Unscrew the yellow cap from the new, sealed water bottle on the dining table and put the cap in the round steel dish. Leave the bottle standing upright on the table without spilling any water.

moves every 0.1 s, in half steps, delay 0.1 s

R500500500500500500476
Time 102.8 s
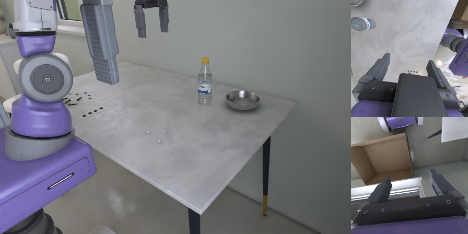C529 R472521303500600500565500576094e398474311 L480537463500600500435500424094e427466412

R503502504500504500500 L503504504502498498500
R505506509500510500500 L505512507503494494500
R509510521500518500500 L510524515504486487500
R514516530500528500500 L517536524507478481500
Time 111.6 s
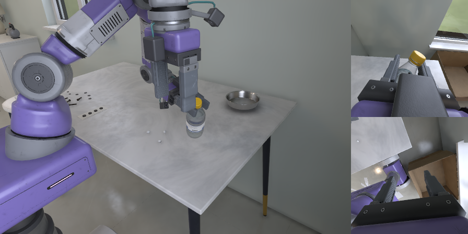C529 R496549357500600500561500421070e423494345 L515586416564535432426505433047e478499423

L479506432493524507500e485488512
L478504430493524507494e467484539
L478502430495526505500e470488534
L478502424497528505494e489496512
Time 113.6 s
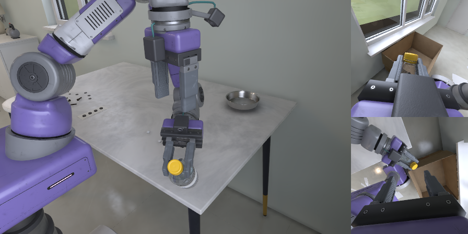C529 R496549356500600500561500421070e423494345 L495587349483534407402500518035e481497410

L505490509494498501500
L509486519486496502500
L512480527480494503500
R501502504500498500500 L515478536474490504500
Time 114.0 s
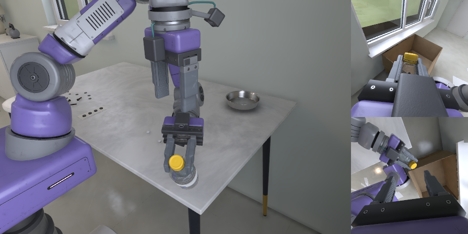C529 R496549356500600500561500421070e423494345 L496585352484528406401500517034e482498412

R499502510 L516476544470488504500
R498502518500496500500 L515476550468488504500
R498504527500494500500 L514478555466488503500
R497506537500492500500 L510482557466488503500
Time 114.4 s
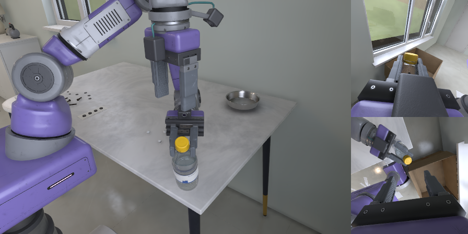C529 R496549359500600500563500422070e423494346 L499580361491507401400499509034e484504419

R496508547500492500500 L508486557466488503504e503550550
R496514557500490500500 L503488554468488502500e493552564
R496518563500488500500 L501488550470490500500e485548567
R496524563502488500500 L494488545476492499500e480538559
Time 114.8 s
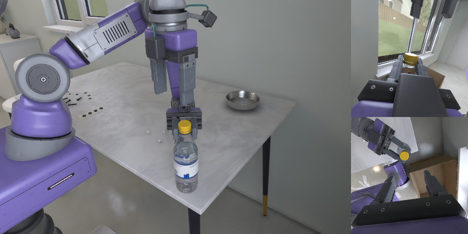C529 R496551369500600500568500426070e423497351 L501577373500481402400499500033e484515430

R496532559502488500500 L491490538478492499500e477534554
R496536547500490500500 L488494530482494500500e476532548
R499534534500492500500 L487498524488496500500e477524539
R499530524 L487502512494498499504e483514526
